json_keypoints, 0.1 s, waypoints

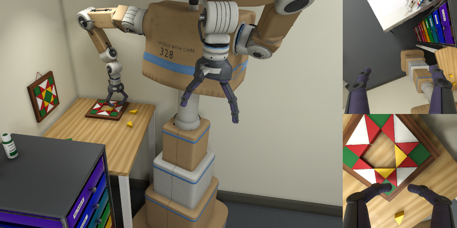R -21 -469 53, 0 0 -100, -89 46 0, 30, tips 0 -24 130, 0 23 131. L 409 258 480, 0 0 -100, 0 -100 0, 126, tips 0 75 146, 0 -74 147. Base. Camera 983 475 840, -74 -42 -53, -51 86 3
{"right": {"points": [-20.7, -468.2, 173.4, 1.4, -480.2, 53.3, -43.4, -457.1, 53.4], "thumb": [0.0, -23.9, 130.3], "index": [0.0, 23.1, 131.0]}, "left": {"points": [409.8, 257.5, 599.9, 409.4, 184.5, 479.8, 409.4, 330.6, 479.9], "thumb": [0.0, 74.6, 146.0], "index": [0.0, -74.0, 146.6]}, "base": [0.0, 0.0, 0.000]}

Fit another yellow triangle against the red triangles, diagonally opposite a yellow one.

{"right": {"points": [9.0, -416.9, 173.0, 29.8, -430.9, 53.0, -12.8, -403.6, 53.1], "thumb": [0.0, -24.7, 130.3], "index": [0.0, 23.2, 130.9]}, "left": {"points": [409.8, 257.3, 600.2, 409.4, 184.2, 480.3, 409.4, 330.3, 480.2]}, "base": [0.1, -0.1, -0.001]}
